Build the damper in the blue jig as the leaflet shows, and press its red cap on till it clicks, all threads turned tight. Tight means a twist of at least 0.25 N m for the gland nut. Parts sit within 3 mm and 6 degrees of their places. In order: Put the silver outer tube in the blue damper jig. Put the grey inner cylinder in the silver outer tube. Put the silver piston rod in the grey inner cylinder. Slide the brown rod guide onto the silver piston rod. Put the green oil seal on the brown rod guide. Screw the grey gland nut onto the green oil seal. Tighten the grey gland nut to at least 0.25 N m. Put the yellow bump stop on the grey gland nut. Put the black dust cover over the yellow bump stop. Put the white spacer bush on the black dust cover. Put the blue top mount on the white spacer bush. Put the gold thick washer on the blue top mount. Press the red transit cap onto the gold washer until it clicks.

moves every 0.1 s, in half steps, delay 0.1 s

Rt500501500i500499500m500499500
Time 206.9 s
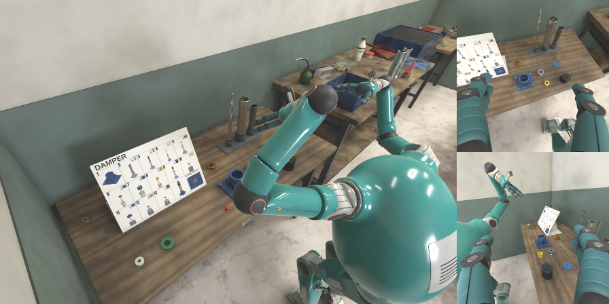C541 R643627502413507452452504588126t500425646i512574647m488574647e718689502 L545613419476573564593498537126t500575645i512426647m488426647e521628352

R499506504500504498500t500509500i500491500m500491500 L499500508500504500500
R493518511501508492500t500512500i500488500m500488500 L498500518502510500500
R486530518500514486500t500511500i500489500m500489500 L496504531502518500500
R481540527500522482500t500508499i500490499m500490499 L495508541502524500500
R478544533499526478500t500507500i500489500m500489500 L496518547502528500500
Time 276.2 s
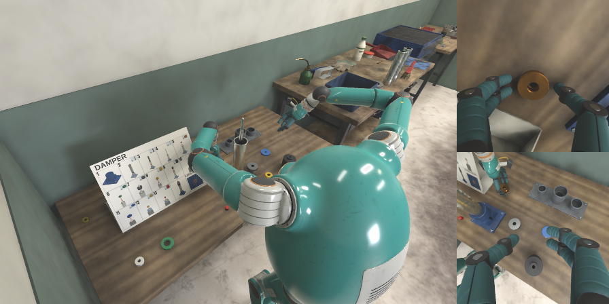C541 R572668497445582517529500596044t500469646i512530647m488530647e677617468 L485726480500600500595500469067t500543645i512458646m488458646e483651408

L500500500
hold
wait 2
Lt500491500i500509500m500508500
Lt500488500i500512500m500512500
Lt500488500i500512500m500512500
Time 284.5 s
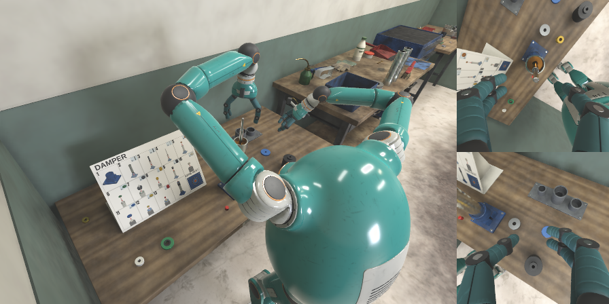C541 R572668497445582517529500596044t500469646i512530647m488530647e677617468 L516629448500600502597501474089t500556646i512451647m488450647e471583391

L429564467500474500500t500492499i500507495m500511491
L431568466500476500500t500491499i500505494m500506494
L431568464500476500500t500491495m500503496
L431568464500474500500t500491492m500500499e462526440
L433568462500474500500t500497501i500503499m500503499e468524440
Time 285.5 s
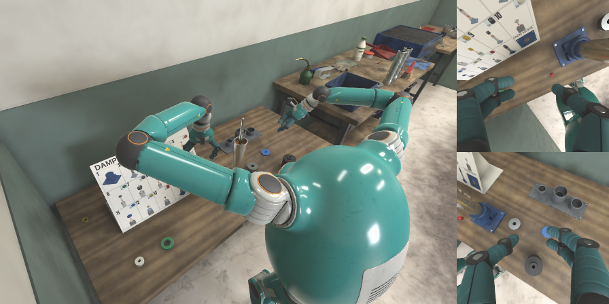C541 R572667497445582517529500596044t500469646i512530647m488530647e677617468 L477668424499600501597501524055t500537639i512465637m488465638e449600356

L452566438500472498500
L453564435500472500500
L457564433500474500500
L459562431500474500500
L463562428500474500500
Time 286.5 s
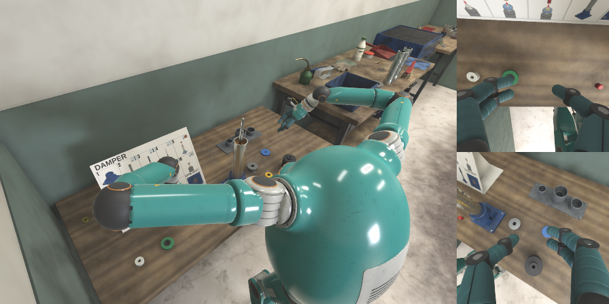C541 R572668497445582517529500596044t500469646i512530647m488530647e677617468 L456701387500600500574500567059t500538637i512463638m488463638e450605324

L469566431500474500500
L475568447500476500500
L483568462500478500500
L492556481500484500500
L497540494500490500500
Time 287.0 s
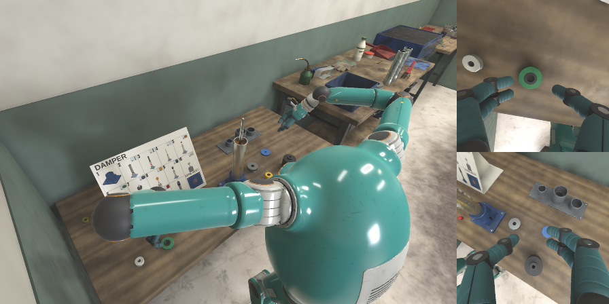C541 R572668497445582517529500596044t500469646i512530647m488530647e677617468 L449719372500600500558500582059t500538637i512463638m488463638e451607320

L500522500
L500506498500498500500
hold
hold
L500512500e497502510
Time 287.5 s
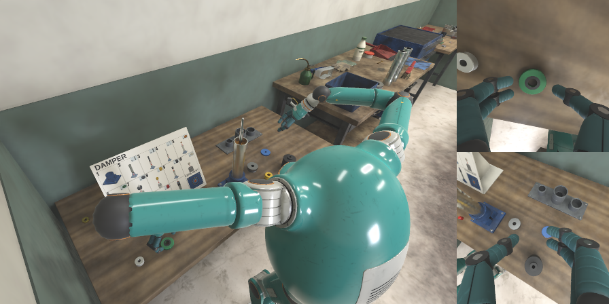C541 R572667497445582517529500596044t500469646i512530647m488530647e677617468 L449723371500600500555500584059t500538637i512463638m488463638e450609322

L502522498e494508519
L502524498
L500522498
L500516498
hold
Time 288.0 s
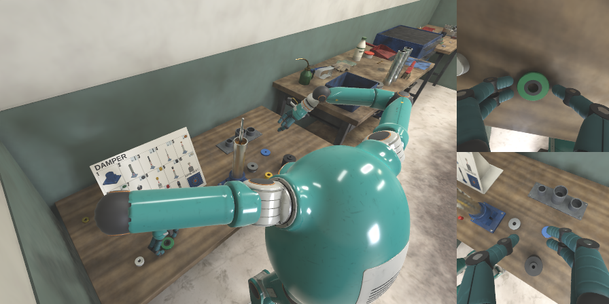C541 R572667497445582517529500596044t500469646i512530647m488530647e677617468 L449728371500600500555500584059t500538637i512463638m488462638e449611325

hold
L500506500t500496495i500505493m500505493
L500508500t500495493
L498510498i500505494m500505494
L500506500i500505498m500505498
Li500505499m500505499
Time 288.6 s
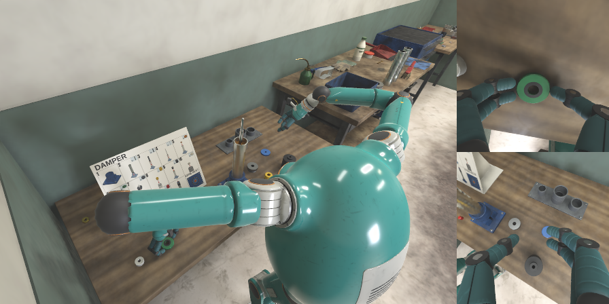C541 R572668497445582517529500596044t500469646i512530647m488530647e677617468 L449730371500600500555500584049t500534631i512468631m488468631e448612326

L500500500t500499500i500505500
Li500505500m500505500
Lt500502503i500499500m500502500
Lt500498501i500501499m500502499
Lt500494499i500503498m500503498
Lt500491498i500506498m500504498
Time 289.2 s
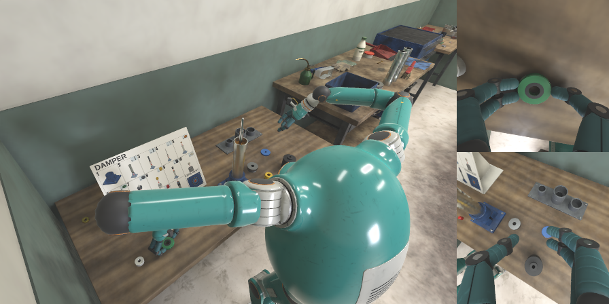C541 R572668497445582517529500596044t500469646i512530647m488530647e677617468 L449730371500600500555500584045t500535632i512472631m488473631e448612326

hold
L500492500t500493497m500505499
L500484500
L500480500
L500478500i500506498
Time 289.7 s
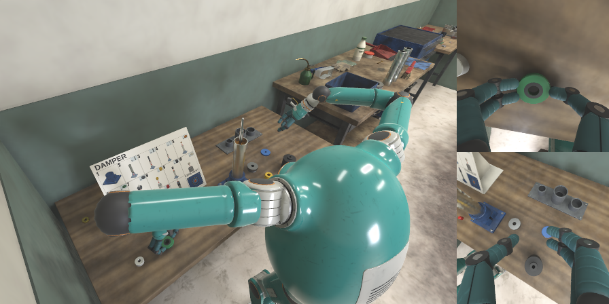C541 R572668497445582517529500596044t500469646i512530647m488530647e677617468 L449728371500600500555500584043t500532630i512472630m488473631e449611325

L500468502
L505456505500502500500
L514442516500508500500
L526432529500514500500
L535424540500518500500
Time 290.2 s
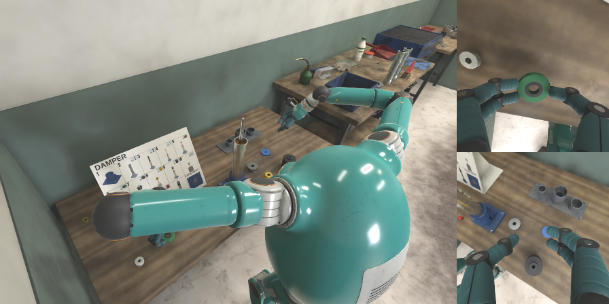C541 R572667497445582517529500596044t500469646i512530647m488530647e677617468 L453714375500600501560500580042t500532630i512473630m488473631e452605319

L540420545498520500500
L540416547498520500500
L540418547500520500500
L540420547500522500500
L542418547500522498500
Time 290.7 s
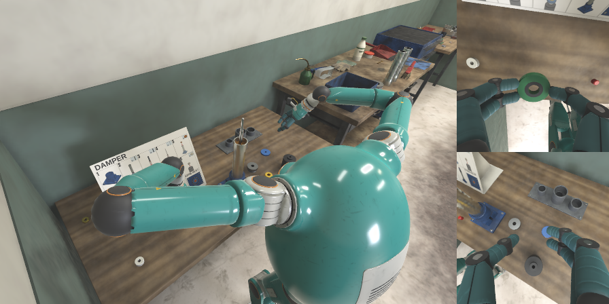C541 R572668497445582517529500596044t500469646i512530647m488530647e677617468 L464691387499600500574500567042t500532630i512473630m488473631e452602321

L540418547500520498500
L540418547500520500500
L540420547500520500500
L542418547498520500500e495480553
L540418547498520500500
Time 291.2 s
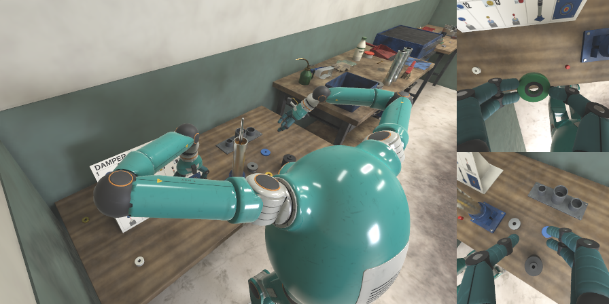C541 R572667497445582517529500596044t500469646i512530647m488530647e677617468 L476668400500600500586500552042t500532630i512473630m488473631e450599332

L541418549500522500500
L543424549500522500500
L545424551500522500500
L547426554500522500500
L550430558500522500500e516470581
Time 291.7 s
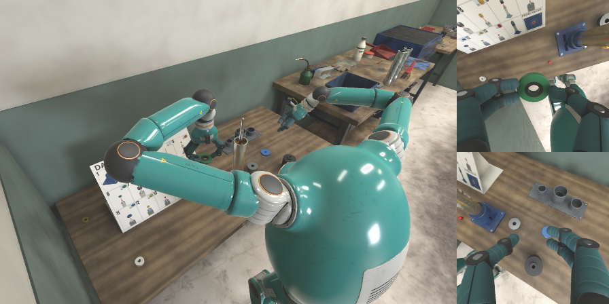C541 R572668497445582517529500596044t500469646i512530647m488530647e677617468 L487648413500600500594500535042t500532630i512473630m488473631e450594346

L554436562500522500500e523470584
L556440563500520500500e529472587
L559446567500518500500e535472584
L561456569500518498500e543474587
L561460571500520500500
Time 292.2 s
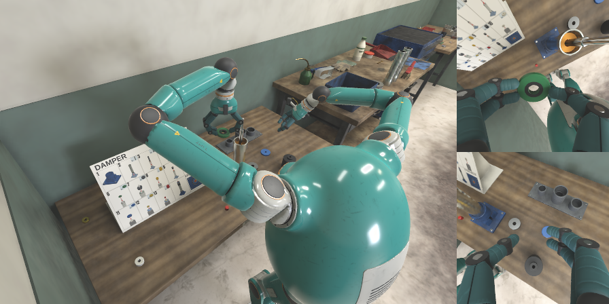C541 R572668497445582517529500596044t500469646i512530647m488530647e677617468 L502632431500600500599500516042t500532630i512473630m488473631e457586370

L561466571500520500500
L559470567502520500500
L552476558502518500500
L537492540502514500500
L521508524500510500500
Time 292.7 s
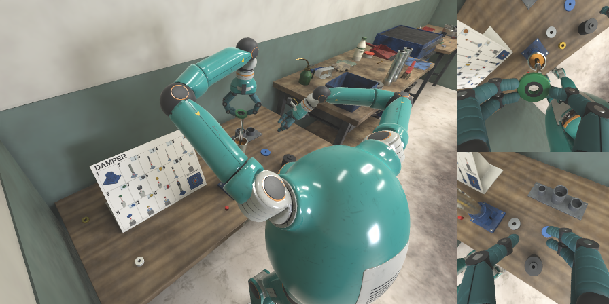C541 R572668497445582517529500596044t500469646i512530647m488530647e677617468 L518623448500600500600500498042t500532630i512473630m488473631e471582391

L507510511
hold
L500500500502500500500
hold
hold
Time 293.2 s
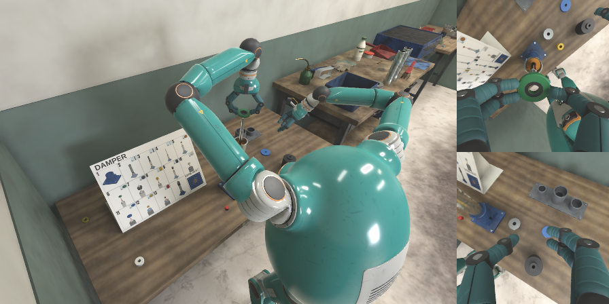C541 R572667497445582517529500596044t500469646i512530647m488530647e677617468 L519625450500600500600500494042t500532630i512473630m488473631e474583394

L500502500494500497500
L498506500489500493500t500494496i500505499
L498516502491500495500
L498524500
L500526500
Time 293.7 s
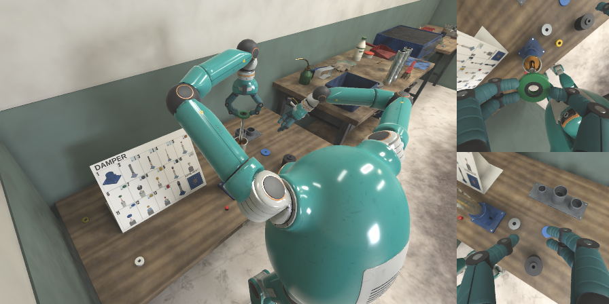C541 R572668497445582517529500596044t500469646i512530647m488530647e677617468 L519627451503600494600496494042t500532629i512473631m488473631e474584396

L500524500
L500532500
L500542500e492512499
L500548498
L500546498
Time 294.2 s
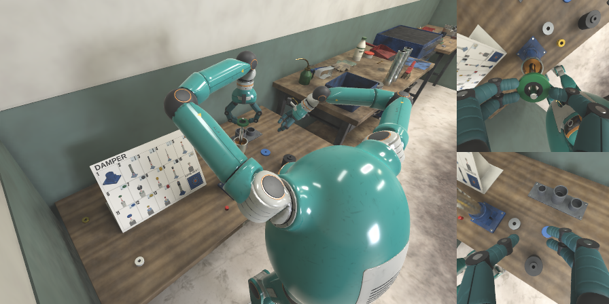C541 R572668497445582517529500596044t500469646i512530647m488530647e677617468 L519638450503600494600497494042t500532629i512472631m488473631e472589396

L500536500
L500526500
L500524500
L500528500
L500528500
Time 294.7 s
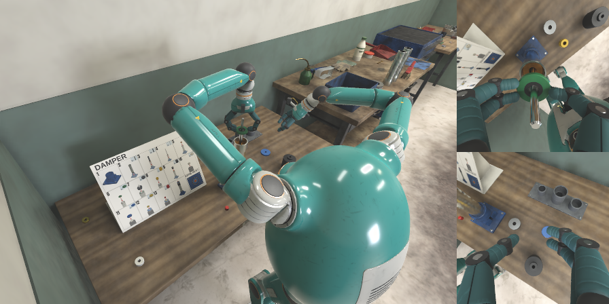C541 R572667497445582517529500596044t500469646i512530647m488530647e677617468 L519647450503600494600497495042t500532629i512472631m488473631e470593397

L500522500
L500512500
hold
hold
hold
Re500480498
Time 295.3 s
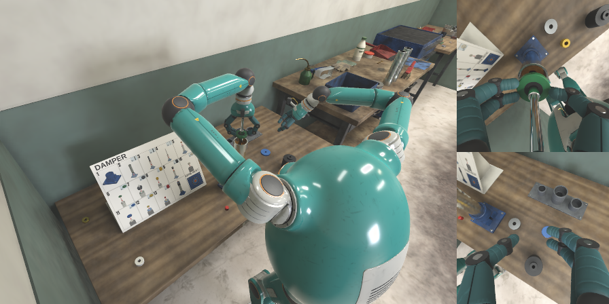C541 R572668497445582517529500596044t500469646i512530647m488530647e677617468 L519650450503600495600497495042t500532629i512472631m488473631e470595397

Re498468498 Lt500494499
Re494468499
Re496470499
R500498500e496466497
Re496468497
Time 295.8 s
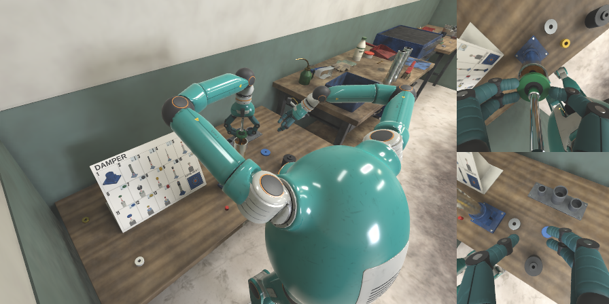C541 R572668497445582517529500596044t500469646i512530647m488530647e676609467 L519650450503600494600497495042t500532630i512473631m488473631e470595397

Re496470497
Re492476499
Re492476499
Re494474497
hold
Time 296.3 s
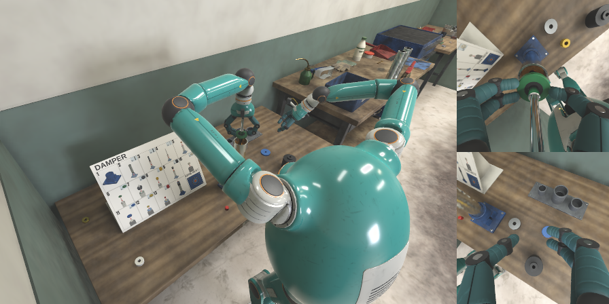C541 R572668497445582517529500596044t500469646i512530647m488530647e674603467 L519650450503600494600497495042t500532630i512473631m488473631e470595397

hold
hold
hold
hold
R496506497504490498500t500496500i500504500m500504500 Lt500496499i500504499
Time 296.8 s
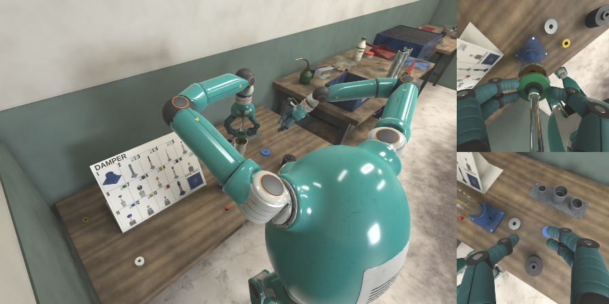C541 R572668497445582517529500596044t500469646i512530647m488530647e674601467 L519650450503600494600497495042t500532630i512473631m488473631e470594397

R489516493509478493500t500488500i500512500m500512500 Lt500498500i500502500m500501500
R481526490513468488500t500485500i500515500m500515500 Lt500501501i500499500m500499500
R474530487518458486500e461504523 Lt500501502i500497500m500497500
R472534485520452483500e453506526 Lt500504505i500496500m500496500
R470536484522450483500e451508526 Lt500505507i500491506m500491506
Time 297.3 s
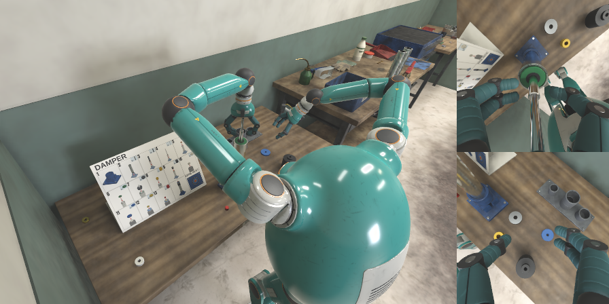C541 R566675494451586511495484599073t500454646i512545647m488545647e665602472 L519650450503600495600497495046t500533632i512471631m488471631e470594397

R470540484524448481500e447508525 Lt500503503
R470538484524446481500m500501500 L500496500t500502501
R469538482522446481500 L500480500
R469544482522448481500 L500462500
R468538484524448483500 L499432504
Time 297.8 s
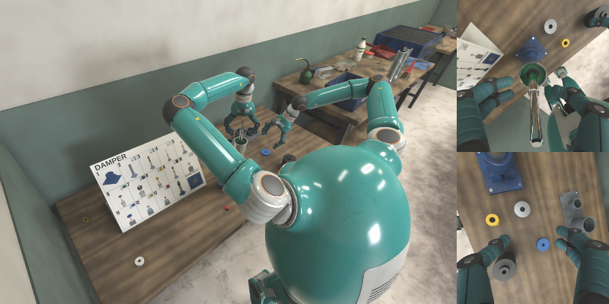C541 R558686489463592509445470578075t500453646i512545647m488546647e650606478 L519645450503600495600497495057t500537636i512463637m488463637e470592396

R469538482524448483500 L497416504
R469538482522448481500e435506512 L494408501500502500500
R469538482522446481500e431506509 L486412498502504498500e508462485
R469540482524446481500e432510507 L458444489509514495500
R470538484524448483500e436510502 L433480478519524492500
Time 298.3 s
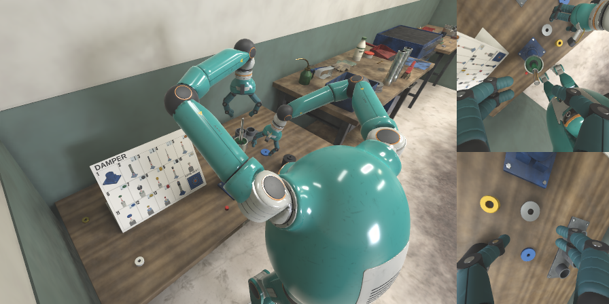C541 R550697484475596514410471533075t500453646i512545647m488546647e632609481 L515624450505600498599495489057t500537636i512463637m488463637e471584392

R474540483522448483500e437512500 L418504472521526487500
R476538487522448483500 L414504475521528487500
R480544486522448481500 L416506474521528489500
R482546488522448481500 L418504474523528489500
R489544491520452483500 L418506474523528487500
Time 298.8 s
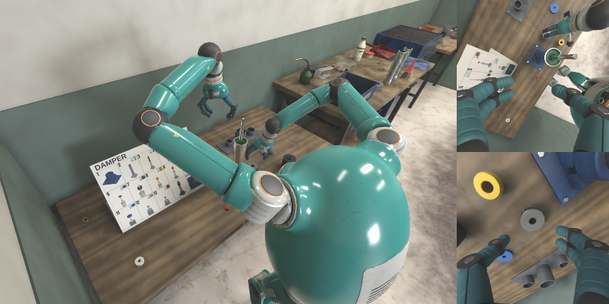C541 R544707481482596523402485486075t500453646i512545647m488546647e618612481 L494625444516598514593490465057t500537636i512463637m488463637e457591374

R493540495519460488500 L418506474521528487500e472526421
R498532496515470490500 L416506476521528487500e480518426
R500522498509478493500 L416506476521528489500e485520431
R502512500503488496500 L416508474521526489500
R500502500 L416504476521528487500
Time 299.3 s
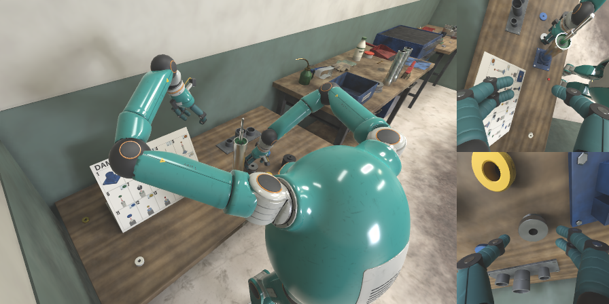C541 R542716480485594530411500455075t500453646i512545647m488546647e609616479 L471626437532591527579490440057t500537636i512463637m488463637e449598352

L416506476521528487500
L418506476523528489500
L425506477521526491500
L433506482517522492500
L448504487513516492500
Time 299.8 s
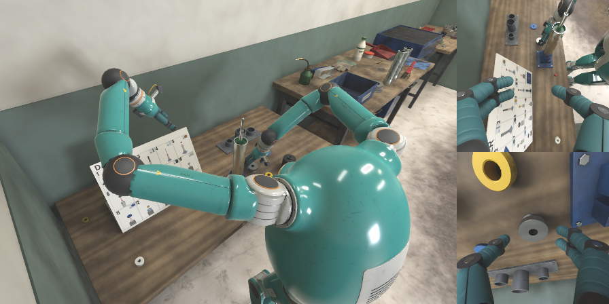C541 R542716480485594530411500455075t500453646i512545647m488546647e608616479 L450627430549580534561497421057t500537636i512463637m488463637e448603344

L466504490509512495500
L483502494
hold
hold
hold
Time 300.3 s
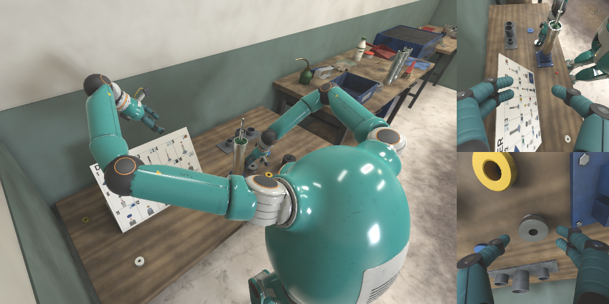C541 R542716480485594530411500455075t500453646i512545647m488546647e608616479 L443628428554576535555500416057t500537636i512463637m488463637e447606346

R497514506
R494528513
R495534509
R498530502
R500518500
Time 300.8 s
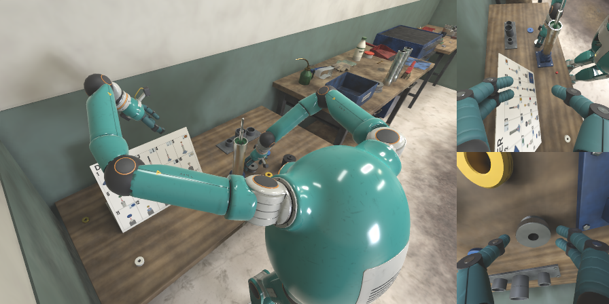C541 R542722482485594530411500455075t500453646i512545647m488546647e607621479 L443628428554577535555500416057t500537636i512463637m488463637e447606346

hold
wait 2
Rt500504500i500496500m500496500
Rt500512500i500488500m500488500
hold
Rt500512500i500488500m500488500
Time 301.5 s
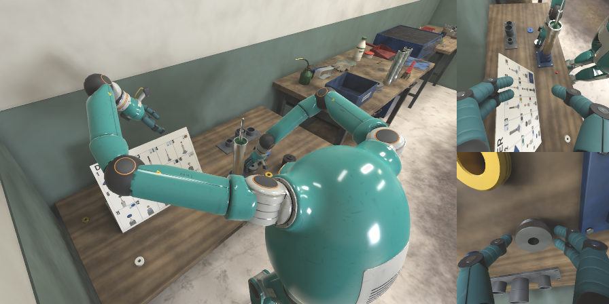C541 R541723482485594530411500455063t500460646i512539647m488540647e607621479 L443628428554577535555500416057t500537636i512463637m488463637e447606346

Rt500502500i500498500m500498500
Rt500510498i500492499m500493499
Rt500519495i500485497m500486497
Rt500525492i500480495m500481495
R500498500
R500482500t500526492i500478494m500480495
R500460500
